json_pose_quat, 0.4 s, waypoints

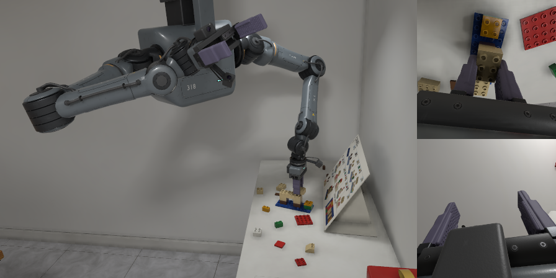R 583 -264 808, 97 -3 23, 6 -93 -36, 94. L 189 360 90, 0 -1 -100, 37 -93 1, 31. Base. Camera 1076 -701 848, -78 53 -34, 59 80 -10
{"right": {"position": [0.583, -0.264, 0.808], "rotation": [0.138, -0.608, 0.126, -0.771], "gripper": 0.094}, "left": {"position": [0.189, 0.360, 0.090], "rotation": [0.005, 0.983, 0.186, 0.001], "gripper": 0.031}, "base": [0.000, 0.000, 0.000]}

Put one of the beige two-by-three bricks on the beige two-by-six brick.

{"left": {"position": [0.189, 0.361, 0.080], "rotation": [0.003, 0.982, 0.190, 0.000], "gripper": 0.001}}
